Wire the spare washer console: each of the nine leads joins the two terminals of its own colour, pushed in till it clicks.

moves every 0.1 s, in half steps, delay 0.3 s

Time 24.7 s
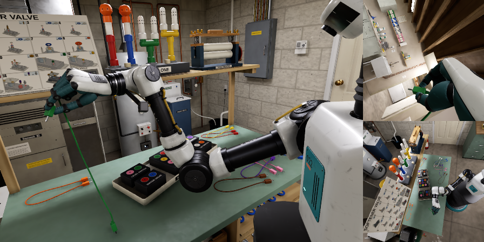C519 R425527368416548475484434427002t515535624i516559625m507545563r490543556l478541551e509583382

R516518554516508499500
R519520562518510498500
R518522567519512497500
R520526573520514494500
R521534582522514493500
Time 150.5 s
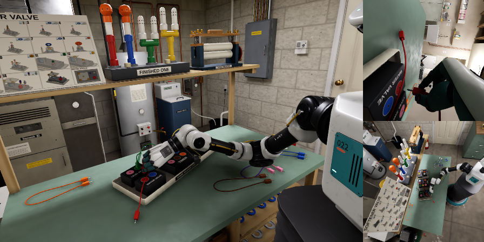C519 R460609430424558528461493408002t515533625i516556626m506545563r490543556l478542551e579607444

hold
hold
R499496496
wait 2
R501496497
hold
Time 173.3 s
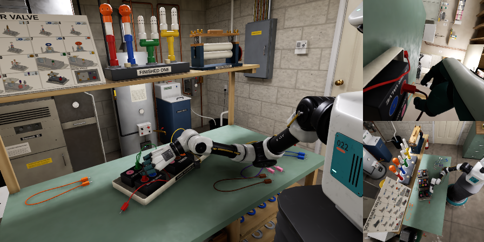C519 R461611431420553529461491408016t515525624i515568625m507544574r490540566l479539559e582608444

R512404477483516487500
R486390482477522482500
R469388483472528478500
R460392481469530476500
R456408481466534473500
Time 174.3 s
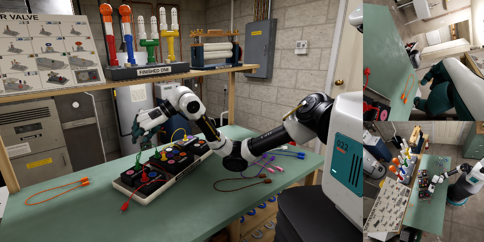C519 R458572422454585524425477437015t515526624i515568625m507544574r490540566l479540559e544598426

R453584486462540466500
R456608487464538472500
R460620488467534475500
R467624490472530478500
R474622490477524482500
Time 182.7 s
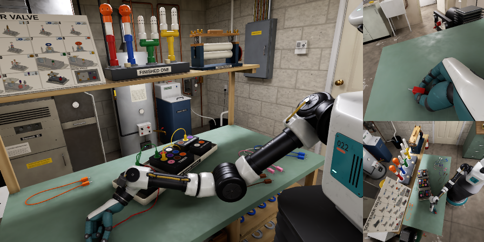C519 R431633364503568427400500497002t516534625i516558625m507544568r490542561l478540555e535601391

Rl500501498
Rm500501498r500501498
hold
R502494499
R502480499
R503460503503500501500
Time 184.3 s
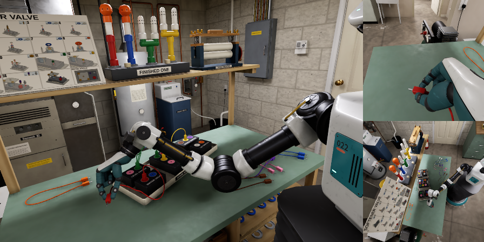C519 R440601388501587451400499496002t516535624i516558625m507545563r490543556l478542551e533598400

R543436614547498502500
R545448618547498504500
R548462621549498503500
R548476623551498502500
R548490621551498502500
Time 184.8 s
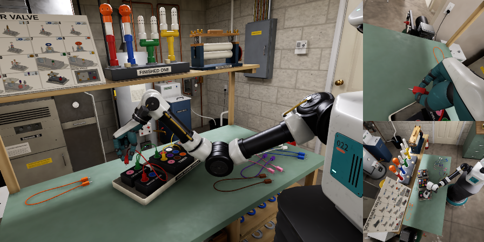C519 R449585417499599487400498493002t516535624i516558625m507545563r490543556l478542551e531591411

R546504624551498502500
R545518620549498503500
R545532620549498503500
R547544617549498503500
R545552612547496504500
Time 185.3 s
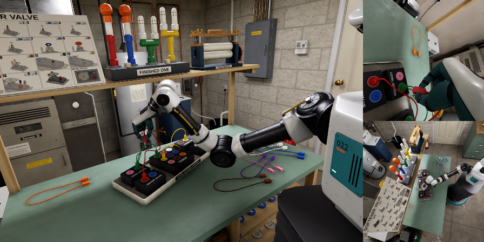C519 R460582449497596529400499491002t516535624i516558625m507545563r490543556l478542551e537591425

R539562601541498503500
R531566582532498502500
R520572556521500501500
R511570534513500500500
R503558516
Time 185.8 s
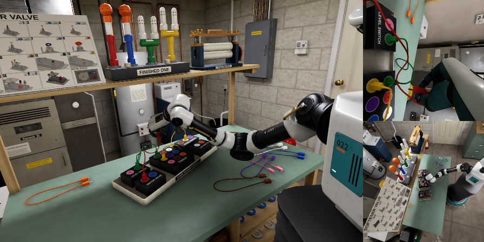C519 R470594478493578562401500489002t516535624i516558625m507545563r490543556l478542551e561597444

R501544508
R501524502
hold
hold
hold
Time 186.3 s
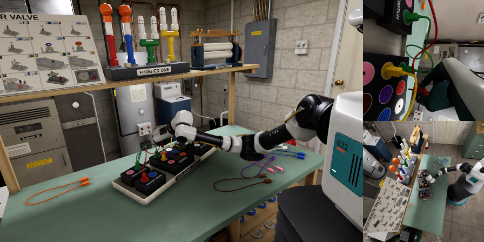C519 R472609486493573568401501489002t516535624i516558625m507545563r490543556l478542551e572601447

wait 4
R501494497
hold
hold
hold
R501508497504500505500
R502518499506500506500
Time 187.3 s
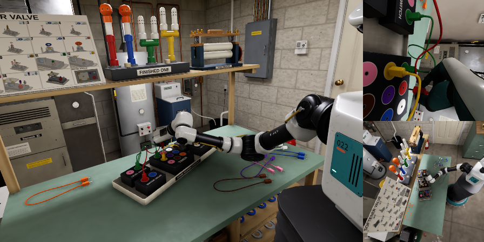C519 R472610486493573568401501489002t516535624i516558625m507545563r490543556l478542551e572601447

R502520499506500504500
R502514499
R502510499
R502510499
R502508499
R502508499500500500500
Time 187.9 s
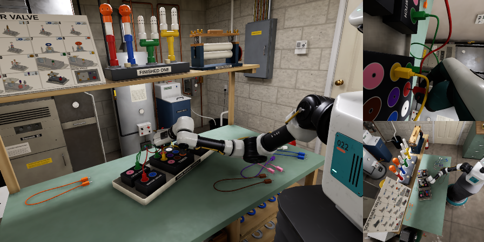C519 R472613486491571570401499489002t516535624i516558625m507545563r490543556l478542551e574603446

hold
hold
hold
hold
Rt503523491i504477490r500500501
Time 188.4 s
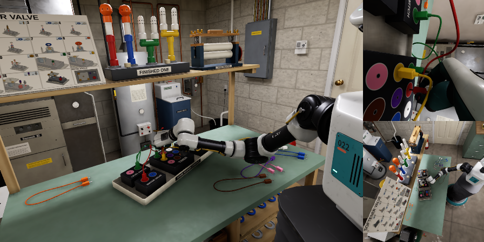C519 R472614486490570570401498489002t515535624i516558625m507545563r490543556l478542551e575604446

R503506501t505533484i507467483
R503508501t505533484i507467482r499500500
R503512503
R503514503t505533484i507466482
R504518505
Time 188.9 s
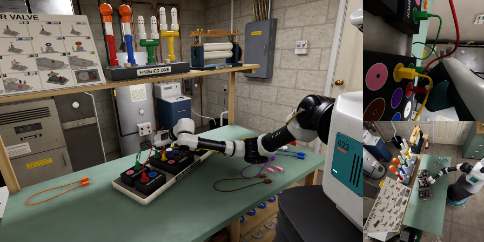C519 R472614486490570570401497489001t515536624i517558626m507545563r490543557l478542551e575603446

R506522504
R508526506
R506524506
R506526506
R508530506
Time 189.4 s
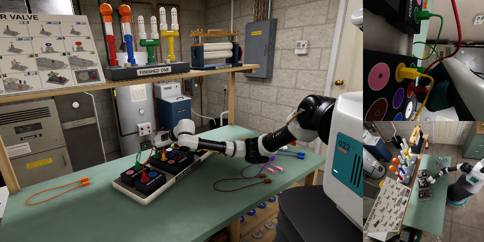C519 R472616486489570570401497488000t513537624i516559626m507545563r489543556l478542551e575604446

R508534506
hold
hold
hold
R503518503
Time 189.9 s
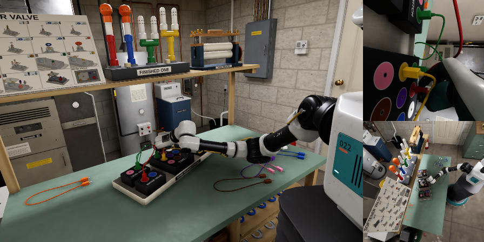C519 R472617486488570571401495488000t511538623i516559626m507545563r489543556l478542551e577604446

R503508501t507523490i505473487m500500502r500499502l501499501
R499502498t505506498i502490496m499500504r500499504l501498505
R501498497t504494501i500502499m499498508r500499506
Rt503492501i499504499m500499509r500499504
R499496498t503493501i499505500r500500502l500500502
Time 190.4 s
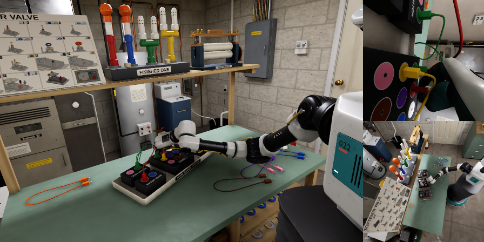C519 R472617486489570570401496488000t512538623i516560626m507545564r490542557l478541552e577604446

R496484501i499505500m500500502r500500502l500500502
R494472502t500499500i499505500m500500501
R494466502r500500502l500500502
R496470499i498506501
R499482498
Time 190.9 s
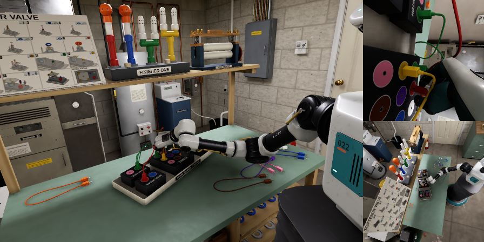C519 R473616486491571570401498488009t516529624i516562625m507543573r490541563l478540557e576604446

Rr500499501l501499501
hold
Ri499500500
Ri500499500
Rt500504500i501494500
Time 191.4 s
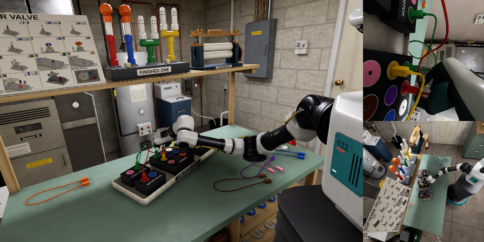C519 R472612487491571570401498489011t515529624i515567626m507543574r490541566l479539560e574602447

Ri501494500
Rt500504500i501494500
Rt500504500i501494500
Rt500504500i501494500
Rt500499500i501494500
Rt500501500
Rt501508498i501492497l500500499
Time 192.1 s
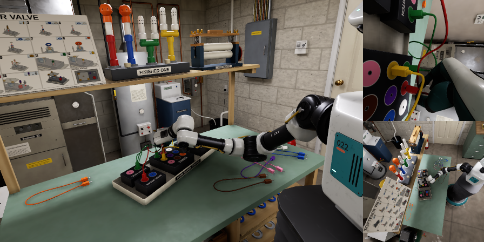C519 R472612487491571570401498489003t515533624i516559626m507543574r490540566l479539560e574602447

Rt501510498i501491497m500500497r500500498l500500498
Rt501510498i501491497r500500497l501500497
Ri501492497m500500497r500500497
Rt501509497i502492497m500500497r500500497l501501497
Rt501510497i502490497m500500497r500500497
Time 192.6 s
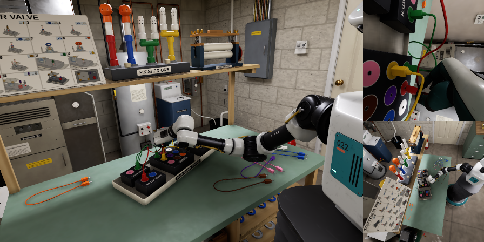C519 R472611487491571570401498489000t515535625i516554626m507543573r490540565l479539559e574602447

Rt501511496i502489496m500500497l500501498
Rt501512496i502488495m500500497r500501498l500501498
Rt501513496i502487495m500501498
R502506499t501514495i502486494
R504510501t501515495i502485494r500501499
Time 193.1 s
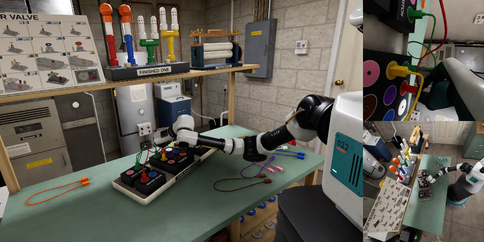C519 R472611487491570570401498489000t515537624i517553626m507543568r490540560l479540555e574602447

R504518501t502516494i503483493m500500499l500501499
R507522502t502517494i503482493r500501498
R505528503t502518493i503481492m500500498
R508530504t503519493i503480491l500500499
R508536506t501520492i500480491r500501499
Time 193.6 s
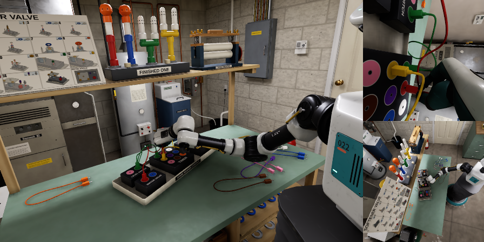C519 R472612487490570571401497488000t515538624i517553626m507544565r490542558l478541553e575602447

R506530506
hold
Rm500501499r500500499l500501499
hold
hold
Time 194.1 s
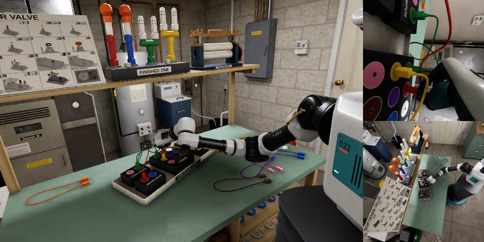C519 R472613486489570571401496488000t514538624i516553626m507544564r490543557l478541552e576603447

R504516505
R503508501
R502500499
R501492497t503518493i503481491
R503492497t502513496i502487495l501499501
Rt501507498i500492497m500499502r500499502l501499502
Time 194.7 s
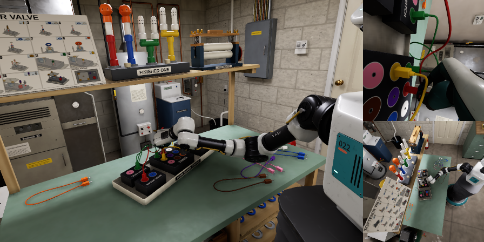C519 R472613486490570570401497488000t514538624i516553626m507545563r490543556l478542551e575603447

Rm500499504r500499503l501499503
hold
R501494497m500499503r500499503l500499502
hold
Rr499500500
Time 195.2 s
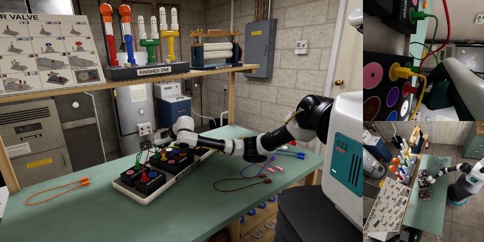C519 R472612486491571570401498489000t515537624i516553626m507544566r490542558l479541553e574603446

Rt501506498i501494498
Rt501499499i500503499m500500502r500500502l501500502
Rt500491500i499512500m500500505r500498504l501499504
Rt500489500i499515500m499500506
Rt500490500i499513500r500499503
Rt500495500i499508500m500500502l500500502
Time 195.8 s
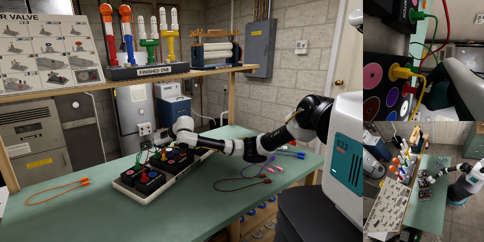C519 R471612486491571570401498489000t515535624i516556625m507543570r490541562l479540557e574603446

Ri499506500r500500502l500500501
R501496497
Ri499504500
Rr500501500
hold
Ri499502501
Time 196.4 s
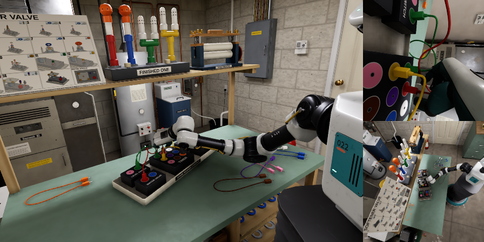C519 R472612486491571570401498489016t515525624i515569625m507543574r490540566l479539559e574603446

R502490493i499501501
R503482482
R504468467
R509454449499498498500i500499500
R518452431496490493500
R530466419489480487500i501498499
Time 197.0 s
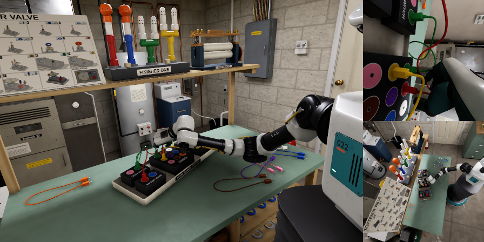C519 R472610484491571570401498489017t515525624i514571626m507543574r490540566l479539559e573603446

R544488408480466477500
R553508399475454468500
R558520395474446464500
R558524395475440462500
R553522405478444465500
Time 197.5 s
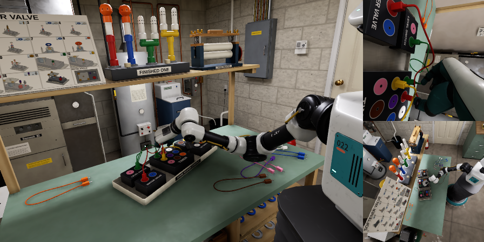C519 R478604465488577562404507472016t515525624i515569625m507543574r490540566l479539559e577598451

R542518421482452470500
R527512447487468479500
R514504470
hold
hold
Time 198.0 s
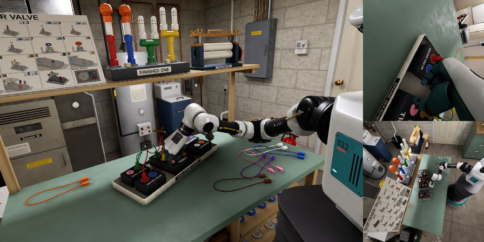C519 R490609444488589544427522435016t515525624i515569625m507543574r490540566l479539559e583588460

hold
R499498498
R499498498500498500500
R505500488494498496500
R516506472486496488500
R524510458479496482500
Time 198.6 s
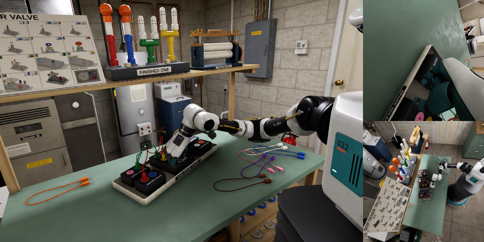C519 R491610441489591540433523429016t515525624i515569625m507543574r490540566l479539559e582587460

R529512453478494478500
R522510459482494483500
R513504475489496491500
hold
hold
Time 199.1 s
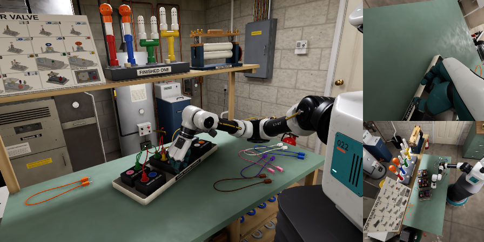C519 R496613433499596527439521424016t515525624i515569625m507543574r490540566l479539559e582588460

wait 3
R499498498
hold
R499498498
R499498498
hold
hold
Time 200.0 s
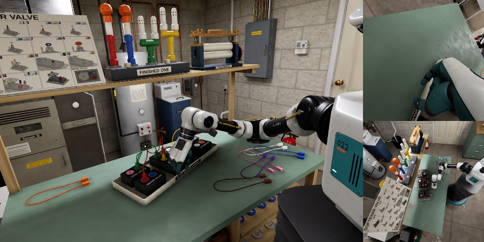C519 R497614431501597524440520423016t515525624i515569625m507543574r490540566l479539559e581588460

B499500499
B495497490
B487491473
B477486455
B470482443
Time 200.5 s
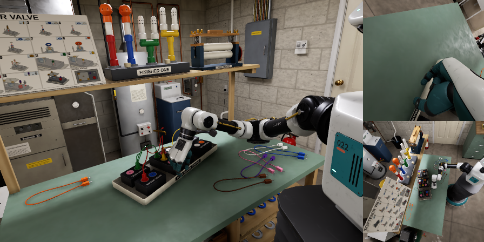C519 R498614432502597524439520423016t515525624i515569625m507543574r490540566l479539559e583588460

B467480437
B470481440
B475485450
B483490465
B492495483
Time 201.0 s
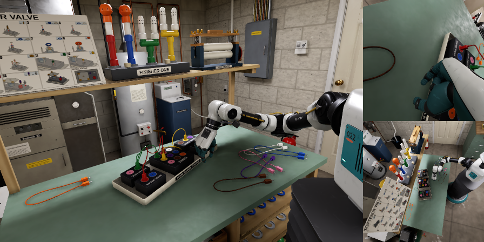C519 R533614461506597523425520436016t515525624i515569625m507543574r490540566l479539559e621587471

B495495487
B491490477
B484482460
B478477448
B474474441
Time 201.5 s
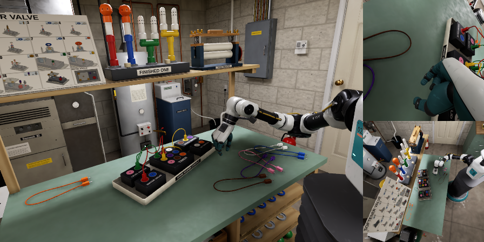C519 R548614470509597523420520444016t515525624i515569625m507543574r490540566l479539559e638589473

R507496497500500500500 B475474441
B479478450
B485485464
B492493481
hold
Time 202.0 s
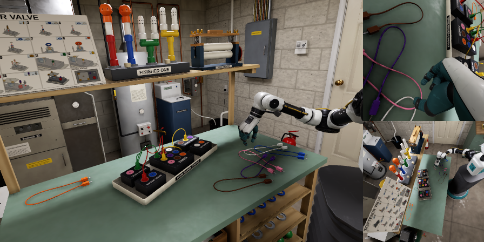C519 R586614491512597521411520459016t515525624i515569625m507543574r490540566l479539559e670587478

hold
hold
hold
hold
hold
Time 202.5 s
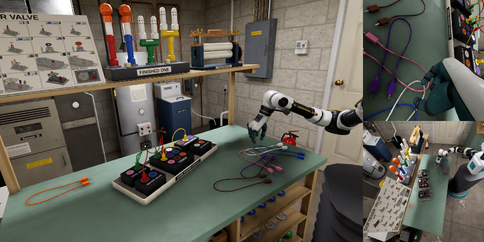C519 R595614494513597520409520463016t515525624i515569625m507543574r490540566l479539559e681589476

hold
hold
R497496497
hold
hold
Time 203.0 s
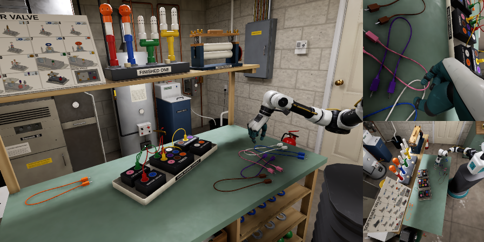C519 R595614495514597520409520463016t515525624i515569625m507543574r490540566l479539559e682589477

R498498487490500499500
R496500475476502494500
R492502458457502491500
R489506447444504487500
R488506441437504486500
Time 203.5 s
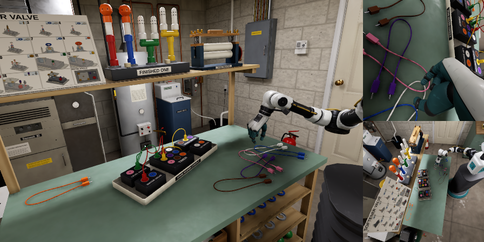C519 R595614493514598516409519462016t515525624i515569625m507543574r490540566l479539559e681589477

R488508438434504487500
R489510437434504487500
R489512437434504487500
R493520442444502487500
R496528451457502491500
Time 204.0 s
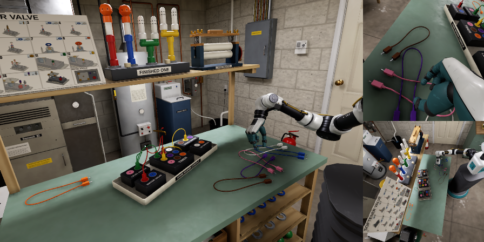C519 R593616479524592468410509458016t515525624i515569625m507543574r490540566l479539559e671595475

R501536463473502494500
R503538476
R504528487497500500500
R501512493500500500500
hold
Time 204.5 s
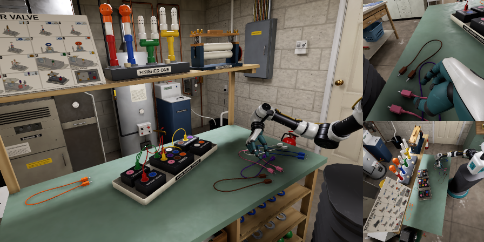C519 R592623466530571436409500458016t515525624i515569625m507543574r490540566l479539559e666602470

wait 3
R503496497
hold
hold
R501496499
hold
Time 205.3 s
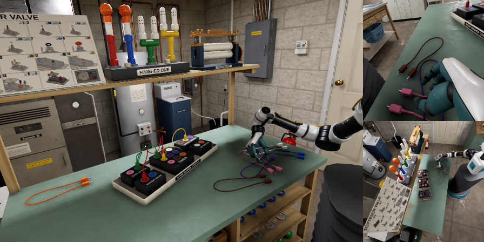C519 R592625465530571436409500458016t515525624i515569625m507543574r490540566l479539559e667604468

hold
R504504487
R507510474500498500500
R511516464
R511518461
R511518467
